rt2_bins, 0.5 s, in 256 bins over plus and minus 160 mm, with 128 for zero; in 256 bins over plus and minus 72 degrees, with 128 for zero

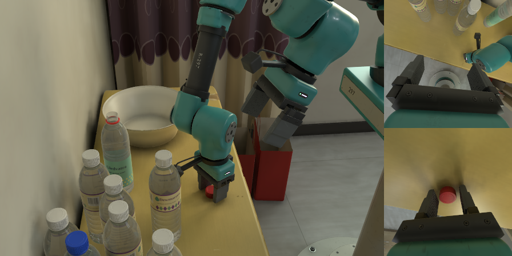R 569 17 15, 0 0 -100, 50 -87 0, 47. L 512 166 307, 48 8 -87, 13 -99 -2, 94. Camera 713 745 699, -10 -82 -56, -99 12 0

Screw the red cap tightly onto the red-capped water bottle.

0 128 128 128 128 129 128 236 128 128 128 128 128 128 0
